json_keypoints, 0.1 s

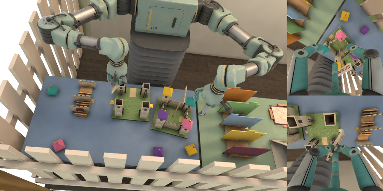R 379 -198 220, 2 3 -100, -55 -83 -4, 2, tips 0 -12 147, 7 4 146, -7 5 146. L 505 198 287, 0 0 -100, 92 -39 -1, 68, tips 0 42 147, 36 -21 147, -36 -21 147. Base. Camera 952 -149 1129, -49 8 -87, -4 99 11
{"right": {"points": [376.3, -201.8, 340.1, 384.9, -188.9, 220.6, 372.5, -207.5, 219.8], "thumb": [0.0, -11.5, 147.3], "index": [6.6, 4.5, 146.1], "middle": [-6.5, 4.7, 146.0]}, "left": {"points": [505.6, 197.6, 407.3, 545.8, 181.0, 287.1, 464.4, 215.1, 287.5], "thumb": [0.0, 42.2, 147.1], "index": [36.3, -21.2, 146.7], "middle": [-36.3, -21.2, 146.7]}, "base": [0.0, 0.0, 0.000]}

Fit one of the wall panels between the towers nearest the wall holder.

{"right": {"points": [380.0, -188.0, 319.8, 388.0, -175.0, 200.4, 377.9, -192.2, 199.5], "thumb": [0.0, -2.1, 142.7], "index": [1.6, -2.5, 142.1], "middle": [-0.5, -4.2, 141.0]}, "left": {"points": [505.4, 197.7, 407.2, 545.9, 180.9, 287.0, 464.0, 215.3, 287.5], "thumb": [0.0, 42.6, 146.4], "index": [36.9, -21.5, 146.8], "middle": [-36.9, -21.5, 146.7]}, "base": [0.1, -0.1, 0.000]}
